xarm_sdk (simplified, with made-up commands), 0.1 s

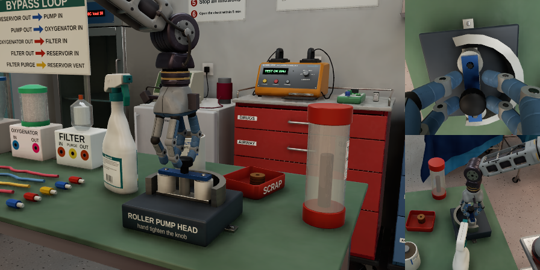R 657 -203 138, 0 -1 -100, 100 -7 0, 23, tips 18 -20 146, 18 20 147, -18 23 148, -18 -23 148. Base. Camera -42 -624 352, 87 45 -20, 46 -89 0
arm.set_servo_cartesian([656.8, -203.0, 138.1, -179.8, 0.5, 86.2])
arm.set_gripper_position(156)
arm.move_thumb(18.4, -19.6, 146.4)
arm.move_index(18.4, 19.6, 146.8)
arm.move_middle(-18.4, 23.2, 147.6)
arm.move_ring(-18.4, -23.3, 147.9)
base.move(0.0, 0.0, 0.0)

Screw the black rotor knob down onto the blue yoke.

arm.set_servo_cartesian([664.9, -206.7, 138.2, -179.9, 0.2, 55.6])
arm.set_gripper_position(159)
arm.move_thumb(18.4, -20.1, 146.6)
arm.move_index(18.4, 19.9, 146.9)
arm.move_middle(-18.4, 13.8, 145.2)
arm.move_ring(-18.4, -13.7, 144.9)
